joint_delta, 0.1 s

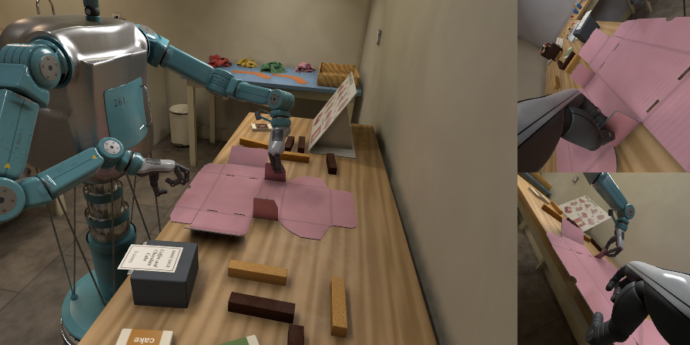R joints 9 45 -65 139 -27 -57 57, 307 -73 35, 33 19 -93, 80 46 38, 28, tips 16 17 107, 16 77 107, 6 43 74. L joints 66 20 -58 62 75 -72 -60, 582 122 58, 13 18 -97, -5 98 17, 0, tips 15 -38 124, 21 -51 126, 4 -52 124. Torso joints 322. Base. Camera 726 -914 576, -17 87 -46, 97 22 5

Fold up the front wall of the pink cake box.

R503499501498504500499500t500500500i500499500m500500500 L502497500491502499494500t502486495i498514494m500502499 B495500500
